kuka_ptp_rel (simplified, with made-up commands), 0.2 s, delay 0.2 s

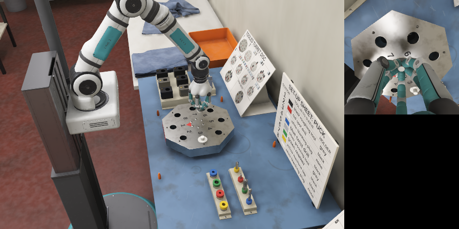R joints -10 32 114 0 34 93, 535 84 141, 0 0 -100, 12 -99 0, 12, tips 0 -14 146, 13 -4 146, 8 11 147, -8 11 146, -13 -5 147. Torso joints 818. Base. Camera 278 -1207 1192, 7 77 -64, 99 -14 -6

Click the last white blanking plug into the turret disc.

PTP_REL {A1 -2.76, A2 -1.82, A3 5.57, A4 -0.08, A5 -3.65, A6 4.01}
GRIP(0.2)
